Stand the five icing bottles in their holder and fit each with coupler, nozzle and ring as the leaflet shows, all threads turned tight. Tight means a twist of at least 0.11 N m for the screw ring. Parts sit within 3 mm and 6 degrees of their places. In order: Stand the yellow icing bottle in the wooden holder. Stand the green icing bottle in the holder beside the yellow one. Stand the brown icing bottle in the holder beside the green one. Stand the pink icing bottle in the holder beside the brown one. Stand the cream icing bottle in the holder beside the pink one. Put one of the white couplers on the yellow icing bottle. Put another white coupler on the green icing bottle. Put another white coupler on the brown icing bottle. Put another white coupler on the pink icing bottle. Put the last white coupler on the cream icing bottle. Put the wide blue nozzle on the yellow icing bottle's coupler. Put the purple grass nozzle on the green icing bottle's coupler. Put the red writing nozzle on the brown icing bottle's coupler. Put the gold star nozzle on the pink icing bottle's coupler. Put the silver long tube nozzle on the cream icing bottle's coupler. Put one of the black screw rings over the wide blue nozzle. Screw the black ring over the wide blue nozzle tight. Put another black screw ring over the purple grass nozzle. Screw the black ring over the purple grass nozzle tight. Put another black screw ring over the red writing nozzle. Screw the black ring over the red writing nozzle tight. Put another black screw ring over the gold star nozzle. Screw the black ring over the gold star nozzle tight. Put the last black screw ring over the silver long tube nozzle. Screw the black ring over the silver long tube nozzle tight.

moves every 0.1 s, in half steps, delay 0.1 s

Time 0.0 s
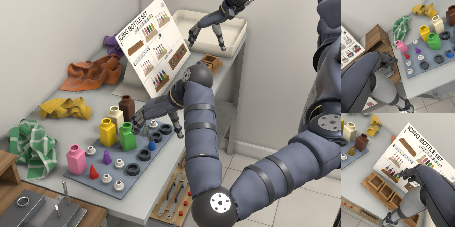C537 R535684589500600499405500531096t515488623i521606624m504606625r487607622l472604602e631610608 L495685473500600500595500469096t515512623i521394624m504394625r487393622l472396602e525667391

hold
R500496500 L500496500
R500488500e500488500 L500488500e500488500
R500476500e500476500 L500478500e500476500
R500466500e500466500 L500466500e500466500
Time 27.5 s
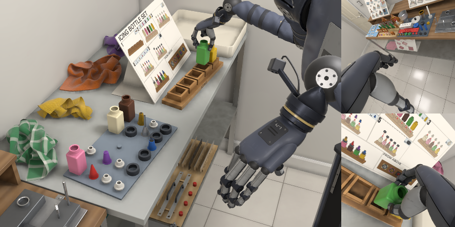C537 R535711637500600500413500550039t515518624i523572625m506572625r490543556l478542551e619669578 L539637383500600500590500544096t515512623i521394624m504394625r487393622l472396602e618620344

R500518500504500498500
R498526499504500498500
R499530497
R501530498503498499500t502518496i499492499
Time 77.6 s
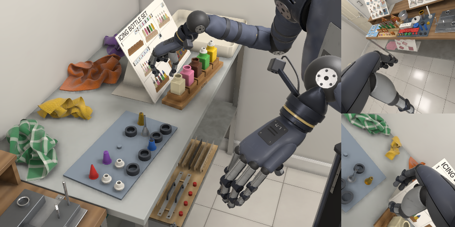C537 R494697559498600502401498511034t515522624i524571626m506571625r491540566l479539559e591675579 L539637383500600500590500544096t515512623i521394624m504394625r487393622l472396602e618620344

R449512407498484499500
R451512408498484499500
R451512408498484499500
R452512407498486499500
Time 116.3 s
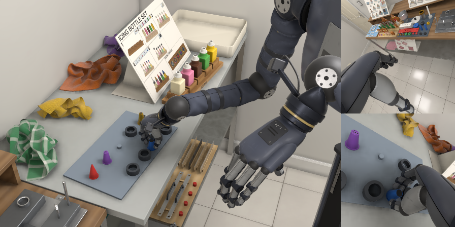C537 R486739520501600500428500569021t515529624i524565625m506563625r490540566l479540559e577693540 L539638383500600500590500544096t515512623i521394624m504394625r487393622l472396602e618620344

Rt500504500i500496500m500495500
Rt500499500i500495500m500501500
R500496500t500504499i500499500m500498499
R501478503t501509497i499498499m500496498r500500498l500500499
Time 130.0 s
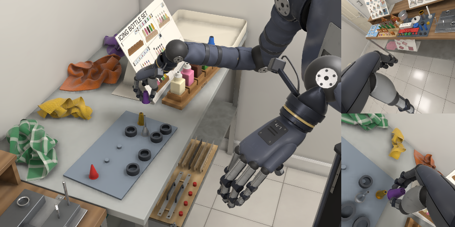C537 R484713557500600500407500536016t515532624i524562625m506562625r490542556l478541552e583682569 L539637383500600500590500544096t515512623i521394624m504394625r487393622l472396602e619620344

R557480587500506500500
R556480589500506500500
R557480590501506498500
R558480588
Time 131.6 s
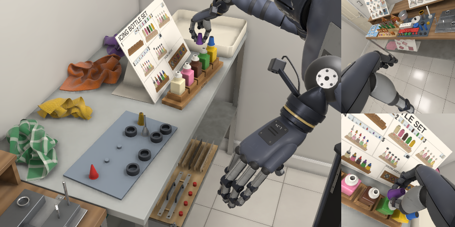C537 R533699633500600499413500549016t515532624i524562625m506562625r489543556l478541551e622663582 L539638383500600500590500544096t515512623i521394624m504394625r487393622l472396602e619620344

R518536528
R508526510
hold
hold
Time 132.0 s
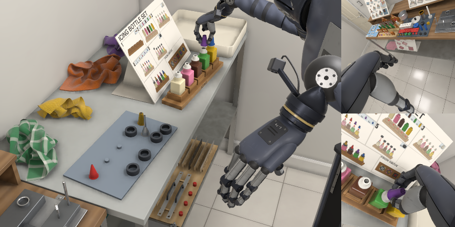C537 R536705637500600500413501549016t514532624i524562625m506562625r489543556l478541551e622663581 L539637383500600500590500544096t515512623i521394624m504394625r487393622l472396602e618620344

R498500499
R500502500
R498514499
R498528499499500502500
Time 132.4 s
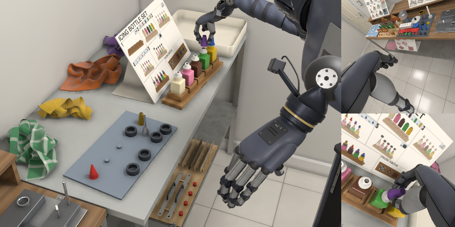C537 R536706637501600500413500549016t514532624i524562625m506562625r489543556l478541551e622664581 L539637383500600500590500544096t515512623i521394624m504394625r487393622l472396602e618620344

R498530499
R498526499
R500518500
R500512500
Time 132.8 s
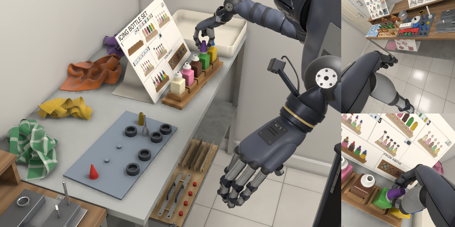C537 R536712637500600499413500549016t514532624i524562625m506562625r489543556l478541551e621666579 L539638383500600500590500544096t515512623i521394624m504394625r487393622l472396602e618620344

hold
hold
hold
R500500500t501508498i499496499m500496498
R500498500t500503500i500499500m500498500
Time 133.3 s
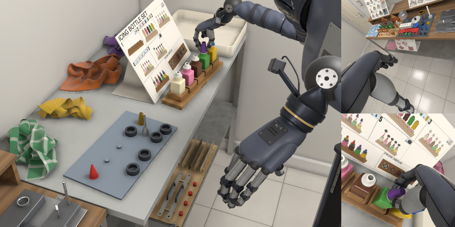C537 R536712637500600500413500549016t514532624i524562625m506562625r489543556l478541551e621666579 L539638383500600500590500544096t515512623i521394624m504394625r487393622l472396602e618620344

Rt500499500i500501500m500501500
Rt500498500i500502500m500502500
Rt500497500i500503500m500504500
Rt500496500i500504500m500505500
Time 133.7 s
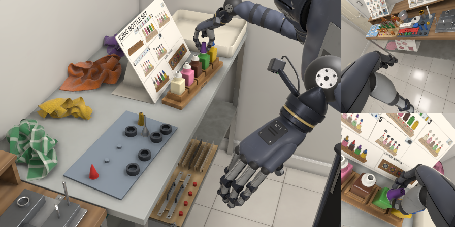C537 R536712637500600500413500549021t514529625i524564625m506565625r489543556l478541551e621666579 L539638383500600500590500544096t515512623i521394624m504394625r487393622l472396602e618620344

Rt500496500i500504500r500498504l500499502
R500496500i500503500r500499504l501498505
R499480497t501498500r500498507l501498505
R495460492l500499502
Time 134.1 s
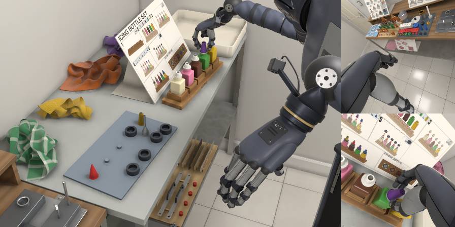C537 R535710636500600500413500549028t514525625i524568625m506568625r490541560l478540555e621666579 L539637383500600500590500544096t515512623i521394624m504394625r487393622l472396602e618620344

R484446473r500500503l500500502
R472444454500498500500r500500502
R460456435500496500500r500500502l501500502
R449472419500494500500l501500502
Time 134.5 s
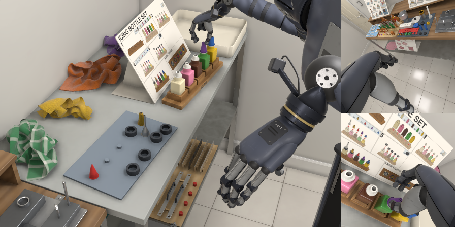C537 R530699627500600500412500548029t515525625i524568625m506569625r490540564l478539557e621664581 L539637383500600500590500544096t515512623i521394624m504394625r487393622l472396602e618620344

R443490413500492500500r500500502
R443502413500492500500
R444506411500492500500l500500501
R445508410500492500500
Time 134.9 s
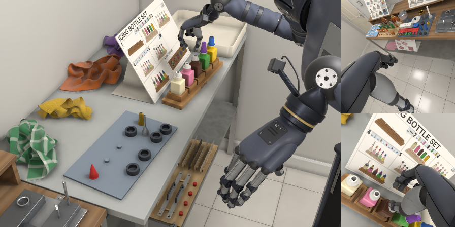C537 R517698608500600500410500543029t515525625i524568625m506569625r490540566l479539559e616668580 L539638383500600500590500544096t515512623i521394624m504394625r487393622l472396602e618620344

R445510410500492500500
R443510410500490500500
R442510412500490500500
R444510411497490501500
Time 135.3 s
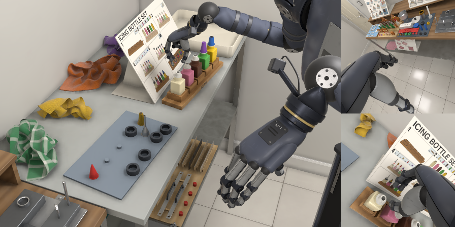C537 R505701589500600501407500537029t515525625i524568625m506569625r490540566l478539559e605673579 L539637383500600500590500544096t515512623i521394624m504394625r487393622l472396602e618620344

R444508411497490501500
R444508411500492500500
R444508411500492500500
R444510411500490500500
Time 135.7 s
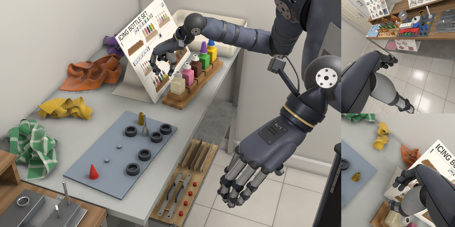C537 R493703569500600500405500531029t515525625i524568625m506569625r490540566l478539559e592677576 L539637383500600500590500544096t515512623i521394624m504394625r487393622l472396602e618620344

R444510411500490500500
R444510411500490500500
R444508411499490502500
R444508411499490502500
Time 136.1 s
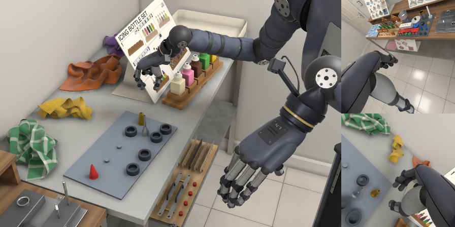C537 R480705550500600501403500523029t515525625i524568625m506569625r490540566l478539559e577681571 L539637383500600500590500544096t515512623i521394624m504394625r487393622l472396602e618620344

R445510410497490501500
R445510410500490500500
R444510411500490500500
R444508411499490502500
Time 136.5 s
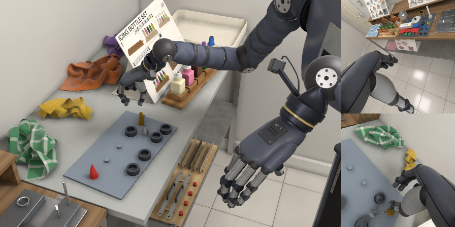C537 R468707530500600501401500516029t515525625i524568625m506569625r490540566l478539559e562682560 L539638383500600500590500544096t515512623i521394624m504394625r487393622l472396602e618620344

R444508411499492502500
R446510412500492500500
R447510411500492500500
R444512411499492502500
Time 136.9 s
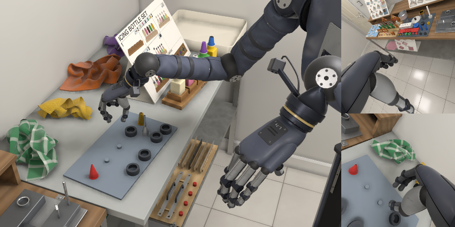C537 R456709511500600501400500510029t515525625i524568625m506569625r490540566l478539559e549682546 L539637383500600500590500544096t515512623i521394624m504394625r487393622l472396602e618620344

R446518412499492502500
R447528415499492502500
R453544424499494502500
R461556438499496502500
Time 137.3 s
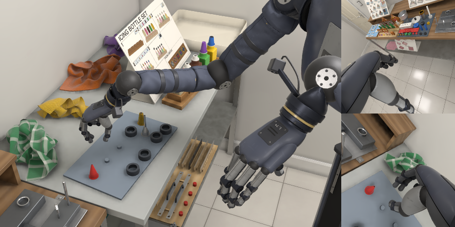C537 R444715493500600501400500504029t515525625i524568625m506569625r490540566l478539560e539678531 L539638383500600500590500544096t515512623i521394624m504394625r487393622l472396602e618620344

R478558460
R490552482
R498532496
hold
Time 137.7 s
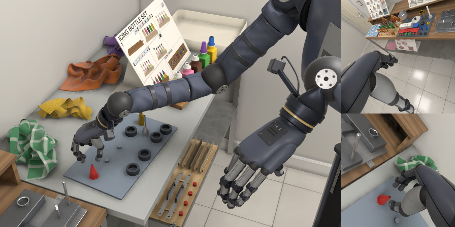C537 R441725487500600500400500503029t515525625i524568625m506569625r490540566l478539560e537677525 L539638382500600500590500544096t515512623i521394624m504394625r487393622l472396602e618620344

hold
hold
R500528500
R502552501
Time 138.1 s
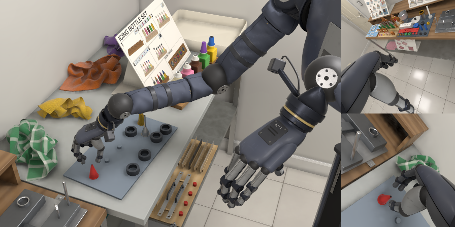C537 R441728487499600500400499503029t515525625i524568625m506569625r490540566l478539560e537677524 L539638383500600500590500544096t515512623i521394624m504394625r487393622l472396602e618620344

R503558502499500497500
R502548501
R500532500
R500520500
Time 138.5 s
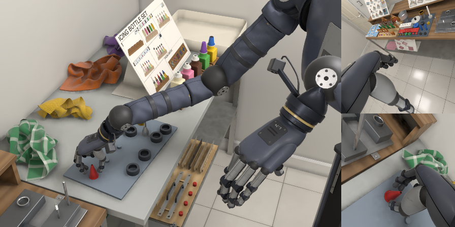C537 R441738487501600500400501503029t515525625i524568625m506569625r490540566l478539560e537677522 L539638383500600500590500544096t515512623i521394624m504394625r487393622l472396602e618620344

hold
hold
R500500500
hold
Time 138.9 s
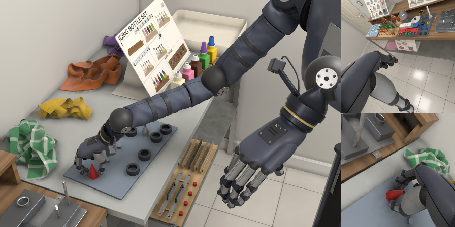C537 R441739487500600500400500503029t515525625i524568625m506569625r490540566l478539560e537677522 L539638383500600500590500544096t515512623i521394624m504394625r487393622l472396602e618620344

Rt500505500i500495500m500496500
Rt500506500m500495500
Rt500506500i500495500m500495500
Rt500505500i500494500m500495500
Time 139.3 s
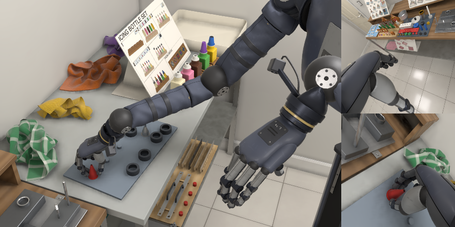C537 R441739487500600500400500503020t515530625i524564626m506564625r490540566l478539560e537677522 L539638383500600500590500544096t515512623i521394624m504394625r487393622l472396602e618620344

Rt500501500i500497500m500495500
Ri499500500m500495500
Rt500505499i499497499m500499499
Rt501510498i499495499m500499499r500500499l501500499
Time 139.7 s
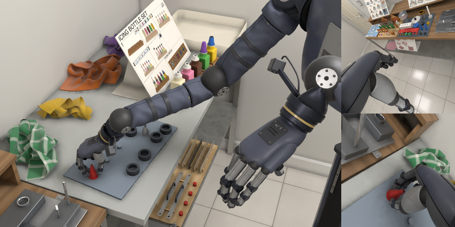C537 R441739487500600500400500503018t515529625i524563626m506561626r490540566l478539560e537677522 L539638383500600500590500544096t515512623i521394624m504394625r487393622l472396602e618620344

Rt501512497i499494498m500498498r500500497l501500497
hold
Ri499494498m500496498r500500497
Rr500500497l501501498
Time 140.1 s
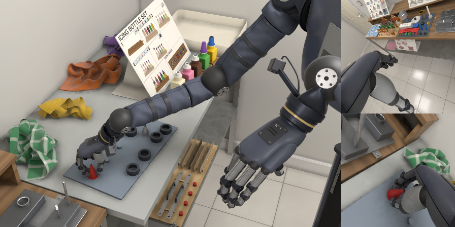C537 R441739487500600500400500503016t515531625i524562626m506562625r490540563l479539557e537677522 L539638383500600500590500544096t515512623i521394624m504394625r487393622l472396602e618620344

Ri499493498m500495498l501501498
Rt501510497r500500497l501501498
Rr500500497l500500498
R502496501t501511497l500500498
R504480505r500501497l500500498
R509460512
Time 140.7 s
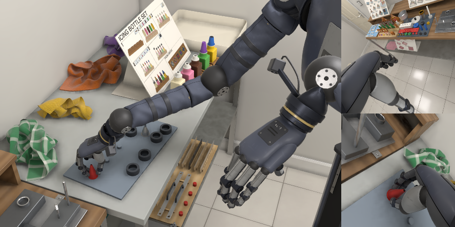C537 R441739487500600500400500503016t515531625i524562626m506562625r490540559l479540553e537677523 L539638383500600500590500544096t515512623i521394624m504394625r487393622l472396602e618620344

R521446534500502500500r500501498l500501498
R535440557500504500500t502512497i499493498r500501498
R546448573500506500500t502513496i499492498m500494498e540520576
R550460583500508500500r500501499
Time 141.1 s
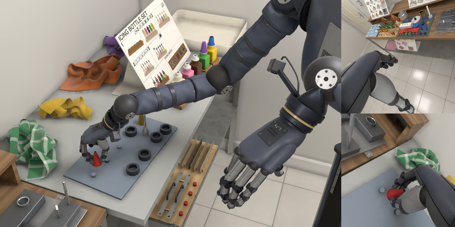C537 R447727496500600500400500505016t515531625i524562626m506562625r490542556l478541551e544682535 L539638382500600500590500544096t515512623i521394624m504394625r487393622l472396602e618620344

R554470588500508500500r500502499
R556476589500508500500
R556478589501508498500
R556480589501510498500
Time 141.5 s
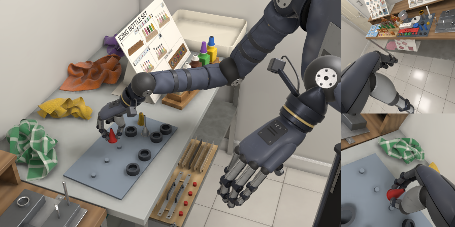C537 R459721515499600500401499512016t515531624i525562626m507562625r490543556l478541551e556684551 L539638383500600500590500544096t515512623i521394624m504394625r487393622l472396602e618620344

R554480588498510499500
R554480588500510500500
R556480589501510498500
R557480587501510498500
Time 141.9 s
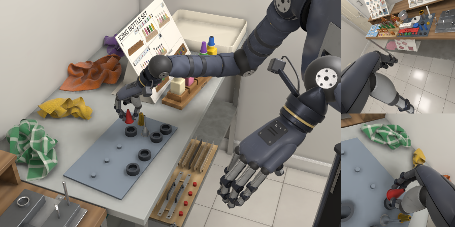C537 R471716534499600500402499519016t515531624i525562626m507562625r490543555l478541551e569683565 L539638383500600500590500544096t515512623i521394624m504394625r487393622l472396602e619620344

R555480586501510498500
R554480588500512500500
R556480589500512500500
R557480587501510498500
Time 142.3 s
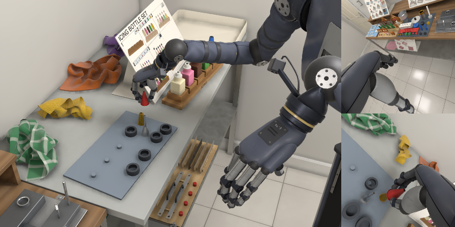C537 R483712553499600500404499527016t515531624i525562626m507562625r490543555l478541551e584679574 L539638383500600500590500544096t515512623i521394624m504394625r487393622l472396602e619620344

R555480586501510498500
R554480588500510500500e564472530
R554480588500510500500
R556480589501510498500
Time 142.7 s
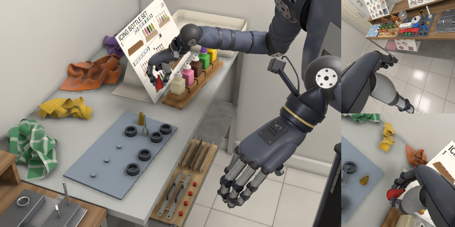C537 R495707572500600500406500534016t515531624i525562626m507562625r490543555l478541551e598673581 L539638383500600500590500544096t515512623i521394624m504394625r487393622l472396602e618620344

R557480587501510498500
R557480587500510500500
R554480588500510500500
R554480588500510500500t503513497
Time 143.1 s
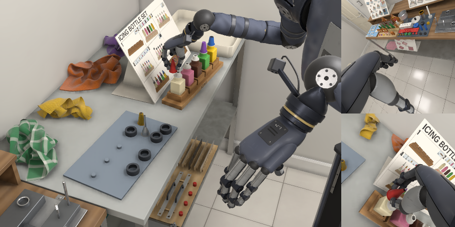C537 R507703591500600500409500541016t515531624i525562626m507562625r490543555l478541551e611668583 L539638383500600500590500544096t515512623i521394624m504394625r487393622l472396602e618620344

R556482589501510498500
R557486587501508498500
R555496586500508500500
R551506581500506500500e529492492
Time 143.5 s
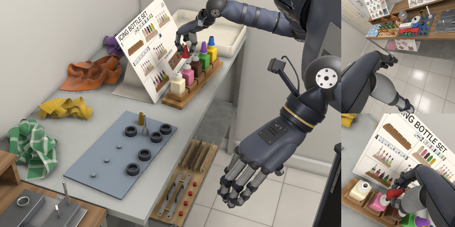C537 R520699610500600500412500547016t515531625i525562626m507561625r490543555l478541551e620662583 L539638383500600500590500544096t515512623i521394624m504394625r487393622l472396602e618620344

R537520558500504500500e512514481
R521530534e503520480
R508524514
hold
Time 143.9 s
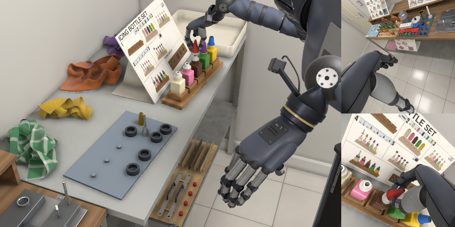C537 R527704622500600499413500549016t515531625i525562626m507561625r490543555l478541551e621665580 L539637383500600500590500544096t515512623i521394624m504394625r487393622l472396602e618620344

hold
hold
hold
R500514500
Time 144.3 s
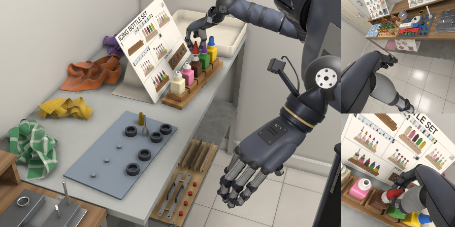C537 R527704622500600500413500549016t516531625i525562626m507561625r490543555l478541551e621665580 L539638383500600500590500544096t515512623i521394624m504394625r487393622l472396602e618620344

R500528500
R500532500
R500526500
R500518500
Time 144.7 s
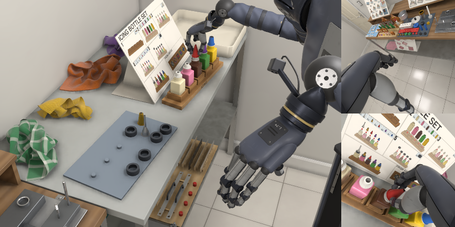C537 R527710622500600500413500550016t516531625i525562626m507561625r490543555l478541551e621667578 L539638383500600500590500544096t515512623i521394624m504394625r487393622l472396602e618620344

R500510500
R500506500
hold
hold
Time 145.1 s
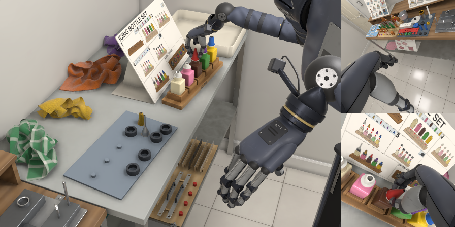C537 R527712622500600500413500549016t516531625i525562626m507561625r490543555l478541551e621667578 L539637383500600500590500544096t515512623i521394624m504394625r487393622l472396602e618620344

hold
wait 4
R500498500t501511497i499494498m499495498
Rt500505499i499497499m500498499
R499498502t500499500i500501500m500501500
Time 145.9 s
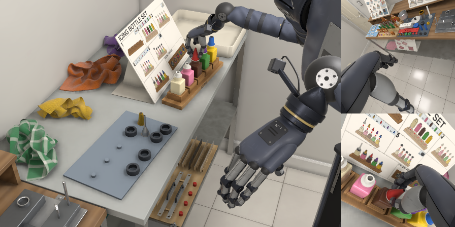C537 R527711622500600500413500549016t515531625i525562626m506561625r490543555l478541551e621667578 L539638383500600500590500544096t515512623i521394624m504394625r487393622l472396602e618620344

Rt500498500i500502500m500502500
Rt500497500i500503500m500503500
Rt500496500i500504500m500504500
Rt500494500i500506500m500507500r500498504l500500502
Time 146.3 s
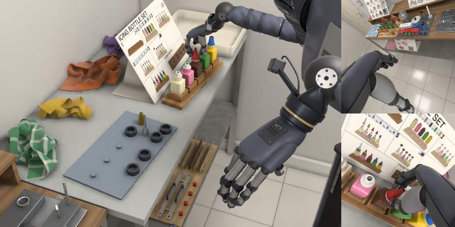C537 R527711622500600500413500549022t515528625i525565626m506565625r490543555l478541551e621667578 L539638383500600500590500544096t515512623i521394624m504394625r487393622l472396602e618620344

R500494500t500496500i499505500m500505500l500499503
R498476496r500498507l501498506
R493458489i499500500r500500504l500499504
R478448470r500500504
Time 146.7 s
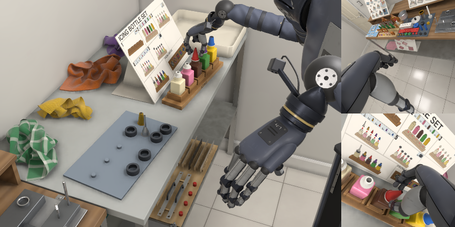C537 R526707621500600500413500549031t515524625i524570626m506570625r490541562l479540556e621666579 L539637383500600500590500544096t515512623i521394624m504394625r487393622l472396602e618620344

R462452451l500500502
R448470432r500500502
R439490420r500500502
R437506416l500500502
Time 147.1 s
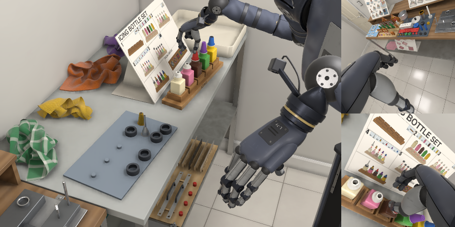C537 R516700607500600500413500549031t515524625i523569626m506570625r490541564l478540558e614668581 L539637383500600500590500544096t515512623i521394624m504394625r487393622l472396602e618620344

R437514416r500499501
R437518416500500500500
R437520416r500499501l501500501
R437522416
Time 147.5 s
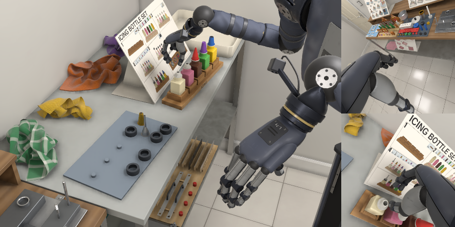C537 R502703589500600500413500550031t515524625i523569626m506570625r490540566l478540560e601675578 L539637383500600500590500544096t515512623i521394624m504394625r487393622l472396602e618620344

R437522416
R438524417
R438526417
R440532418
